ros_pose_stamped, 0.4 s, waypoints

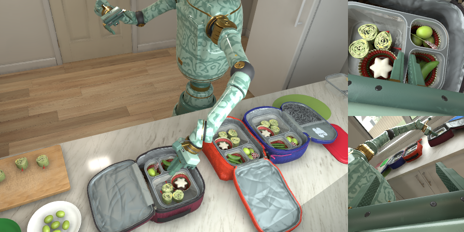R 445 -94 264, -28 96 -7, 90 24 -36, 110. L 485 695 62, 54 -1 -84, -3 -100 0, 10. Camera 788 1322 974, -32 -67 -67, -92 38 6
right_pose: {position: {x: 0.4453, y: -0.0943, z: 0.2644}, orientation: {x: -0.538, y: -0.495, z: -0.301, w: 0.612}}
right_gripper: {position: 0.1100}
left_pose: {position: {x: 0.4852, y: 0.6948, z: 0.0619}, orientation: {x: 0.959, y: -0.015, z: 0.283, w: 0.003}}
left_gripper: {position: 0.0096}

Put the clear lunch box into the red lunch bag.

right_pose: {position: {x: 0.4455, y: -0.0943, z: 0.2644}, orientation: {x: -0.538, y: -0.495, z: -0.301, w: 0.612}}
left_pose: {position: {x: 0.4859, y: 0.6945, z: 0.0614}, orientation: {x: 0.960, y: -0.015, z: 0.281, w: 0.003}}
left_gripper: {position: 0.0000}
